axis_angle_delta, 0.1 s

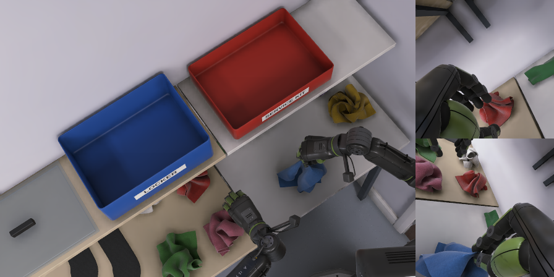R 478 -132 189, 11 10 -99, 63 76 15, 0, tips 14 38 125, 23 48 125, 5 49 125, -13 47 121, -28 49 109. L 491 111 172, 47 0 -88, -88 1 -47, 31, tips 15 -23 124, 21 -70 125, 4 -70 125, -13 -71 122, -28 -72 109. Base. Camera 51 321 1932, 36 -13 -92, -55 -83 -10

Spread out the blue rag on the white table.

right position: -0.5 -0.6 0.0; rotation: 0.11 -0.12 -0.99 8.1; thumb: 0.4 3.0 -1.4; index: -0.4 -1.5 -0.7; middle: -0.1 -0.7 -0.4; ring: 0.0 0.0 0.0; little: 0.0 0.0 0.0
left position: 0.0 0.0 0.0; gripper: 3.1; thumb: 0.0 0.0 0.0; index: 0.0 0.0 0.0; middle: 0.0 0.0 0.0; ring: 0.0 0.0 0.0; little: 0.0 0.0 0.0
